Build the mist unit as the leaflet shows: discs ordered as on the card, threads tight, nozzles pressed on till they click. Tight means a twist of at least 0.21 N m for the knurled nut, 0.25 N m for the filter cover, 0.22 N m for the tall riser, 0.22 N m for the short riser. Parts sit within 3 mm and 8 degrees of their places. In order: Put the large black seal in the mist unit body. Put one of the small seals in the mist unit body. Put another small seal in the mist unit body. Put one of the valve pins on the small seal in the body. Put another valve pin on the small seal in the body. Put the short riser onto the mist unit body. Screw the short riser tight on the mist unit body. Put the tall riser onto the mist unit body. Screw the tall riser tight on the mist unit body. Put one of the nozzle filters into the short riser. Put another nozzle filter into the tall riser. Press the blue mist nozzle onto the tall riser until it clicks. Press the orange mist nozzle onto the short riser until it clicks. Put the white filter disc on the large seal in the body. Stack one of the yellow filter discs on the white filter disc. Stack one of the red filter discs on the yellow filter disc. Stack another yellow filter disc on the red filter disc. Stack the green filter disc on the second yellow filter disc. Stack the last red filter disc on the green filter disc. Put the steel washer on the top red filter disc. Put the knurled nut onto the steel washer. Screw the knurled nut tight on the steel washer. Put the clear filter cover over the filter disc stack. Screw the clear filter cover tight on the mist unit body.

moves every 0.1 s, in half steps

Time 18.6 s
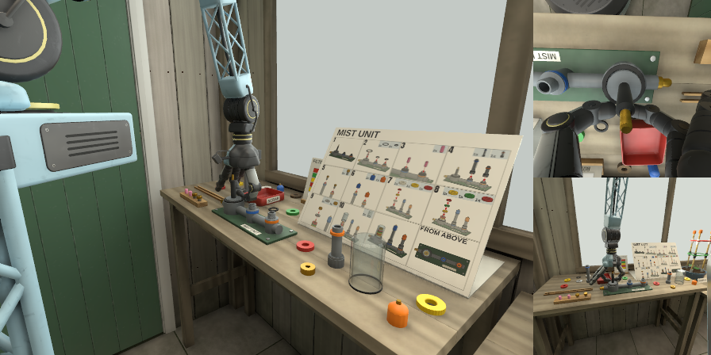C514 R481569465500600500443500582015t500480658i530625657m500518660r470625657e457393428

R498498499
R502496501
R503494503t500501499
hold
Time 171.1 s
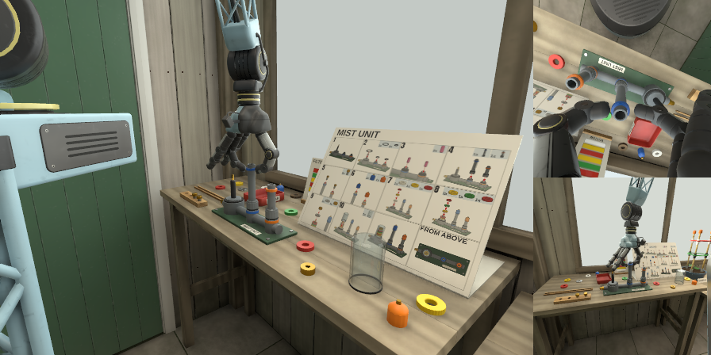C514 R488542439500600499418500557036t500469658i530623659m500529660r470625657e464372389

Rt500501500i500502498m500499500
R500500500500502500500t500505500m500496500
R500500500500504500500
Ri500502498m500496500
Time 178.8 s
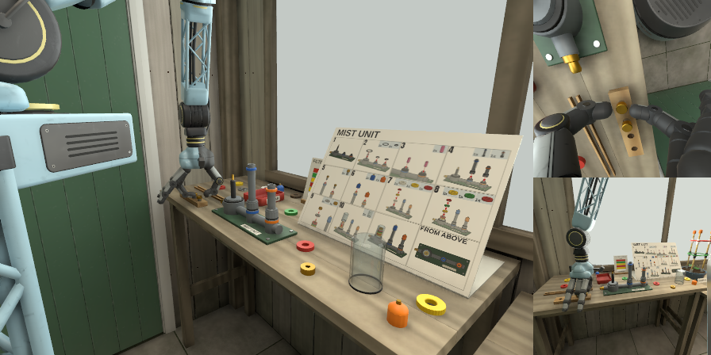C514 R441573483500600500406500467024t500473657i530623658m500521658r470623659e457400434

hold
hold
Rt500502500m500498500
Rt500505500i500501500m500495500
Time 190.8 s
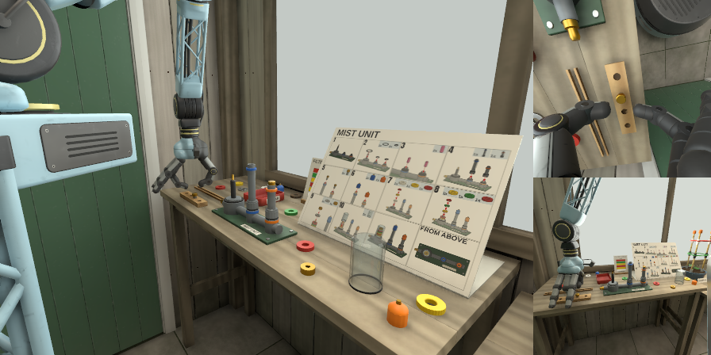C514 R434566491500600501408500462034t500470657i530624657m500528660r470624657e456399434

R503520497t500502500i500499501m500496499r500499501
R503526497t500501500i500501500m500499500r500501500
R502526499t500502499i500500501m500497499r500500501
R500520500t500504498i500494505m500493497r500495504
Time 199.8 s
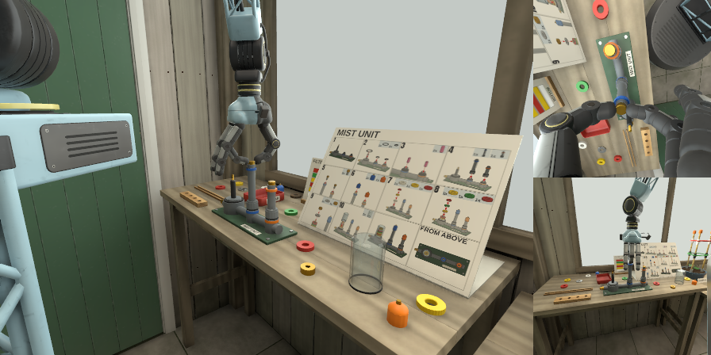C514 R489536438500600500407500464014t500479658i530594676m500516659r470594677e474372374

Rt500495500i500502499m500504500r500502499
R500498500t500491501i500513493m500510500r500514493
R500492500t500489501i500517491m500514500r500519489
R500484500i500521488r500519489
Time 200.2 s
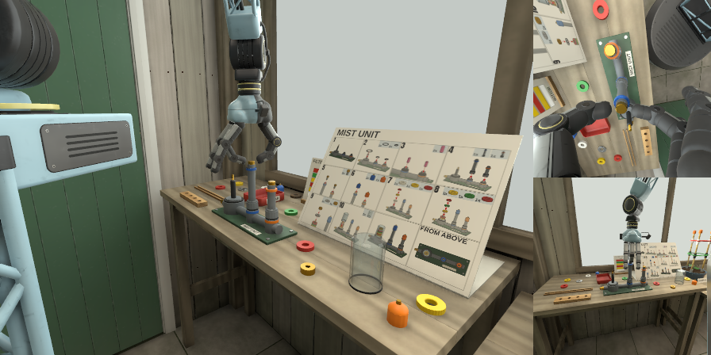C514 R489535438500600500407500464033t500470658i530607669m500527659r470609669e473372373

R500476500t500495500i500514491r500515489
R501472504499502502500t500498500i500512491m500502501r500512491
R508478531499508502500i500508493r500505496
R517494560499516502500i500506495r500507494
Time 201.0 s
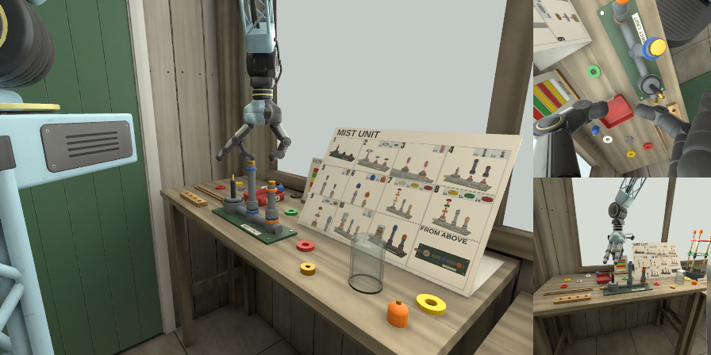C514 R496539465497600499400497492041t500467658i530625657m500531660r470624658e481382388

R531552611502540501500
R530552613502542501500
R532550614502540501500
R531550611502538501500
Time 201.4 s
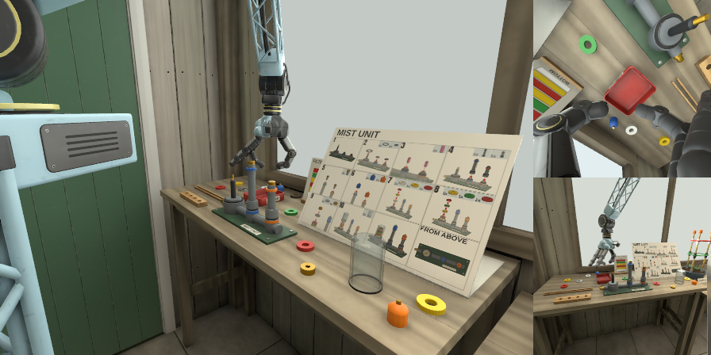C514 R503549490495600500403495523041t500467658i530625657m500531660r470623658e486398407

R532548608502536499500
R529546603502532499500
R526540590502526499500
R523536576502520499500
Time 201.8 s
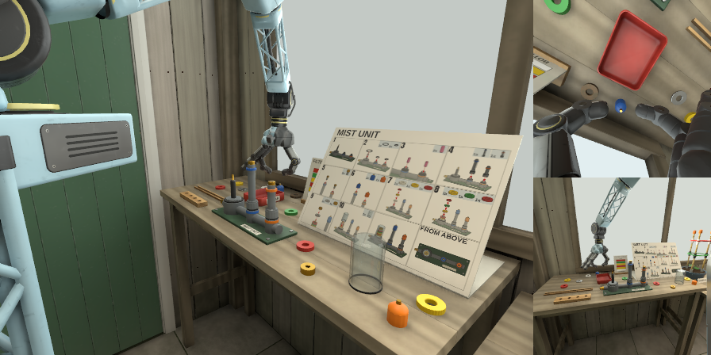C514 R509559511495600501410495544041t500467658i530625657m500531660r470623658e487415423

R517530560502512499500
R513526547
R508522525
R502520507
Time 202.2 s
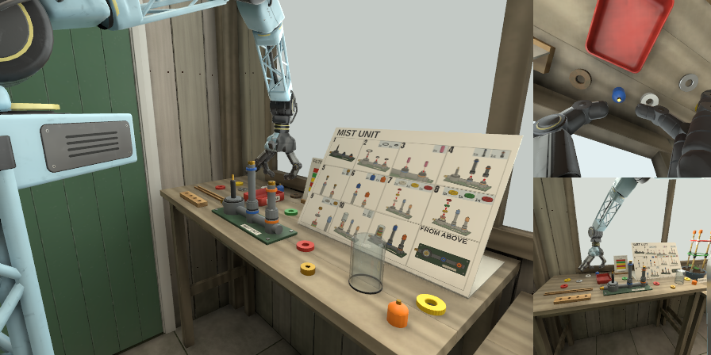C514 R511565519495600502412495547041t500467658i530625657m500531660r470623658e487425431

R500510500
hold
hold
hold
hold
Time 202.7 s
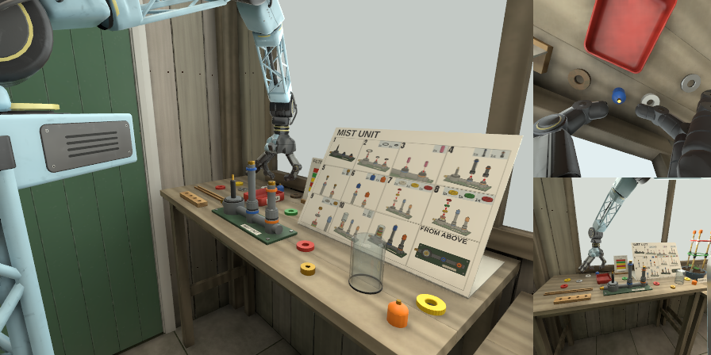C514 R511565519495600503412495547041t500467658i530625657m500531660r470623658e487426431

R502514499
R505526497
R503536497
R501538498
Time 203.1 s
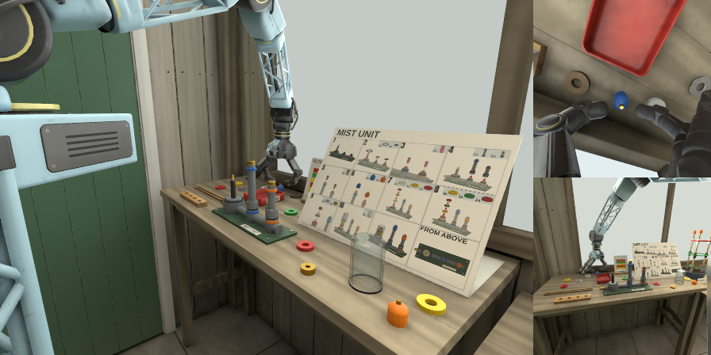C514 R512571518495600502412495547041t500467658i530625657m500531660r470623658e488429432

R500534500
R500528500
R500518500
R500512500
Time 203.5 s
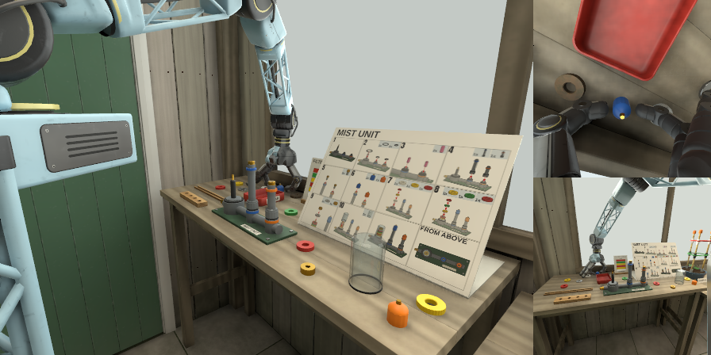C514 R512577519495600502412495547041t500467658i530625657m500531660r470623658e489433433

hold
hold
hold
Rt500503500m500498500
Rt500506500m500495500
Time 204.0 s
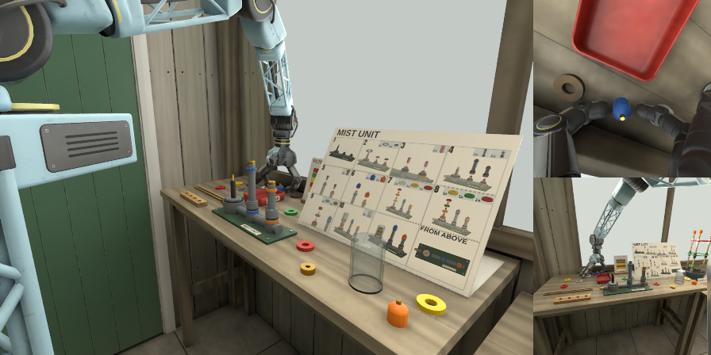C514 R512577519495600503412495547040t500467658i530625657m500531660r470623658e489433433

Rm500495500
Rm500495500
Rt500503500m500495500
Rm500495500
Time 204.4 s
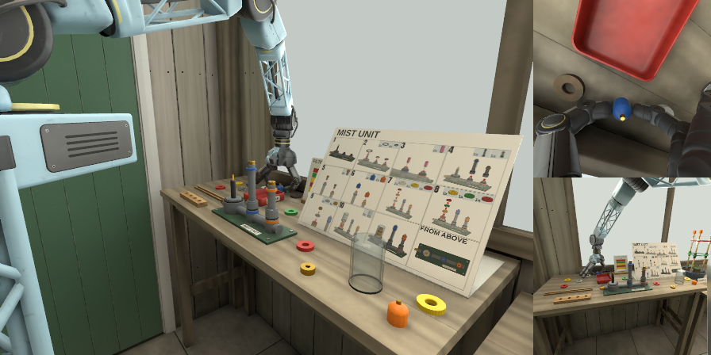C514 R512577519495600503412495547029t500472658i530625657m500525660r470623658e489433433

Rt500503500m500495500
Rt500499499m500499499
Rt500503497i500498502m500493496r500499500
Rt500508495i500495505m500486492r500496503
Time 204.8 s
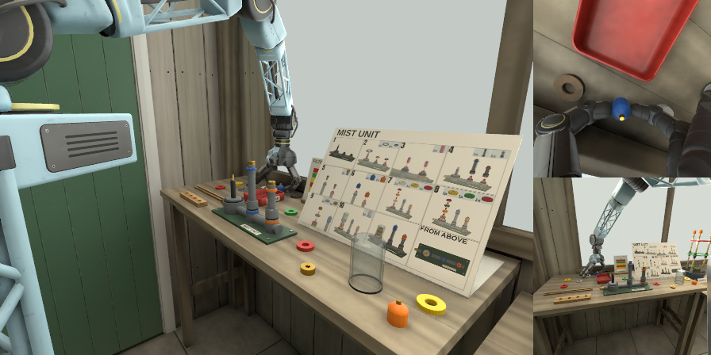C514 R512577519495600503412495547026t500473658i530624657m500522660r470623659e489433433

Rt500511494i500492507m500482490r500492506
Ri500492507m500484492r500493505
Rt500512496i500492506m500483493r500495503
Rt500511496i500492506r500499501
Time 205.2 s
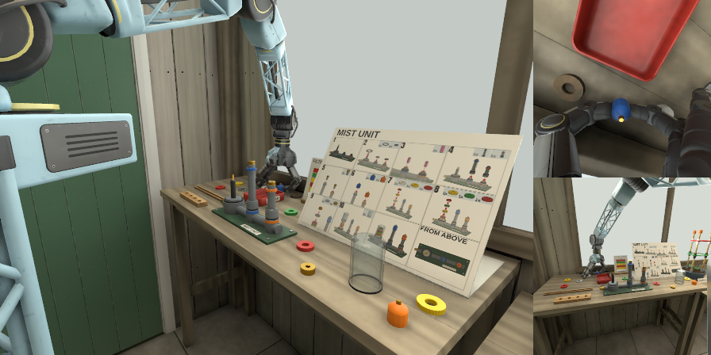C514 R512577519495600503412495547022t500474657i530615665m500520658r470608670e489433433

Ri500493505r500501499
R500498500i500493505m500482491
R500484500i500496503r500501499
R497468495i500498501r500497502
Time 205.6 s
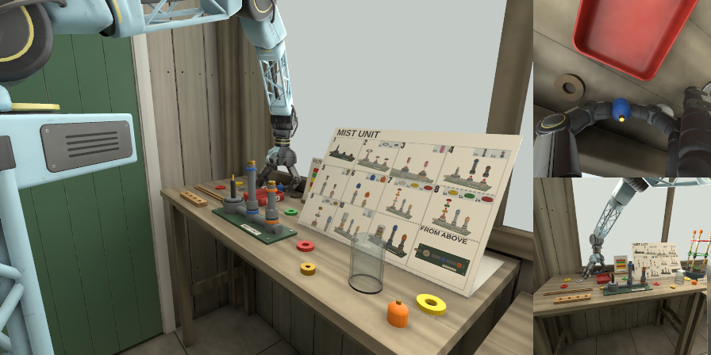C514 R512576519495600503412495547022t500475657i530608671m500520659r470608670e489433433

R492452475r500495503
R486444453
R480440428
R474440410i500505497r500498501
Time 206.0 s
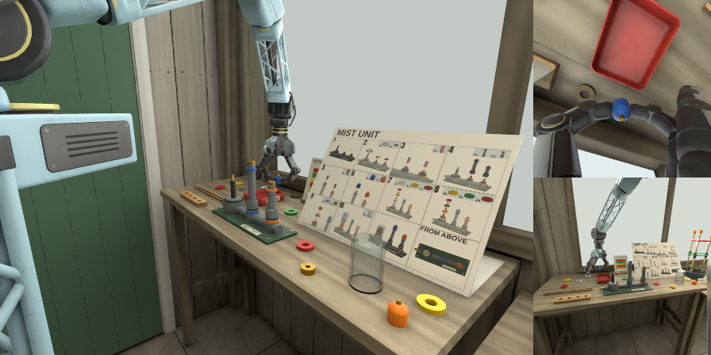C514 R509565509496600503412495547022t500475657i530602674m500520659r470603673e487418426

R470438401e494410430
R471438399r500498501
R471440399
R471440399498502501500
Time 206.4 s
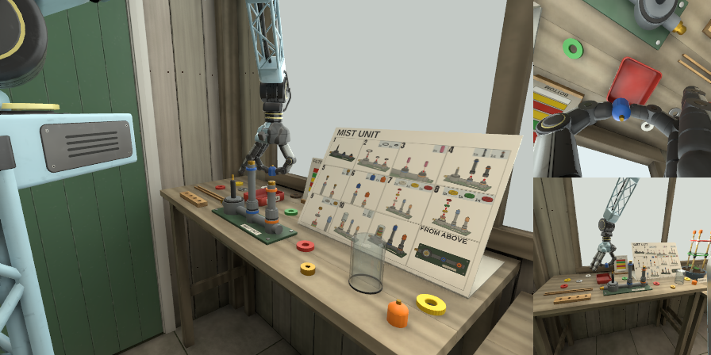C514 R503552487496600503412495547022t500475657i530607671m500520659r470601674e484398410

R471440399r500498501
R471440399
R472440402
R472440402499502504500
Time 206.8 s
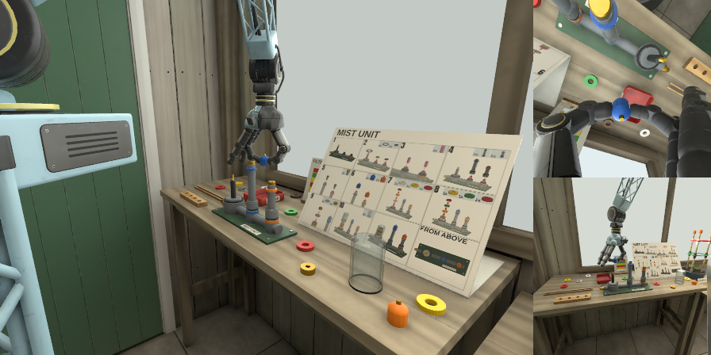C514 R497539466497600503412495547022t500475657i530607671m500520659r470600674e476381394

R473444406
R475450413
R478456426498500501500
R481464437
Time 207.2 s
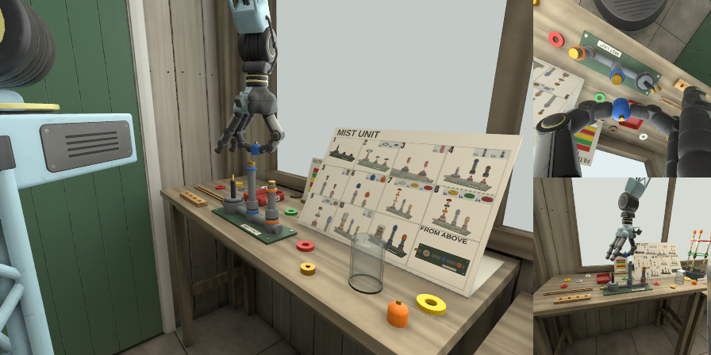C514 R491528447496600504413495548022t500475657i530607671m500520659r470600675e466369378

R486482451
R491500464
R496512482
R498516493
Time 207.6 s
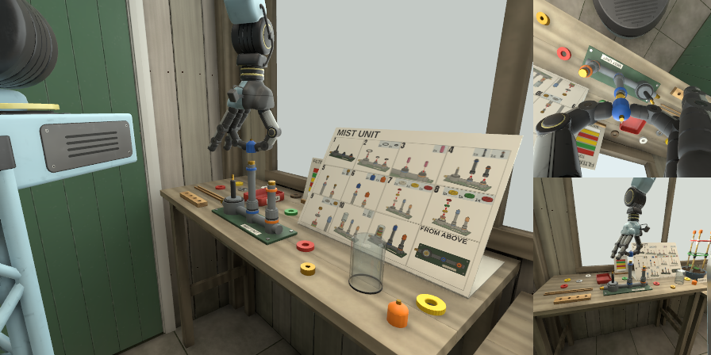C514 R489527439495600503413494548022t500475657i530607671m500520659r470600675e463366373

R500510500
hold
hold
hold
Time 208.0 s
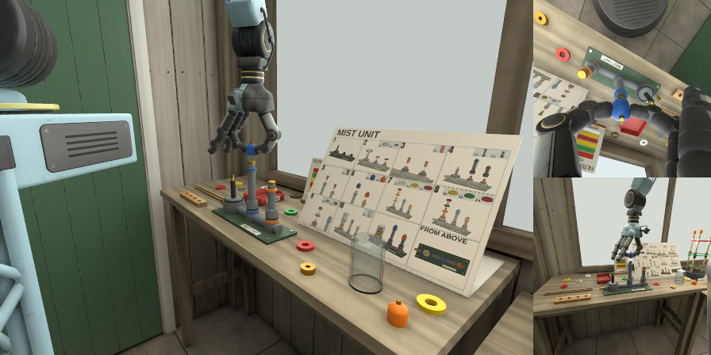C514 R489528439495600503413494548022t500475657i530607671m500520659r470600675e464367374

R500500500
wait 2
R500502500
R500506500498500501500
R498510501
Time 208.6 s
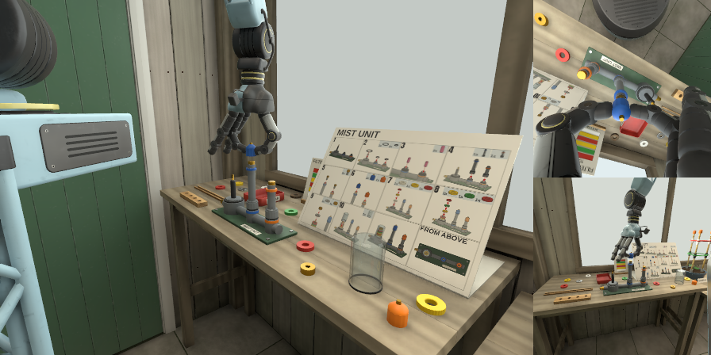C514 R489529439495600502413494548022t500475657i530607671m500520659r470600675e465367374

R498512501498500501500
R498512499498500501500
R500510500
R500510500
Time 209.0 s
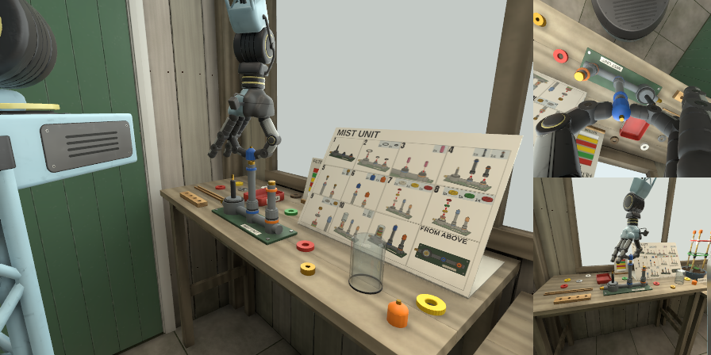C514 R488532439494600501413494549022t500475657i530607671m500520659r470600675e467369376

R498510499
R498510499
R500510500
R500512500
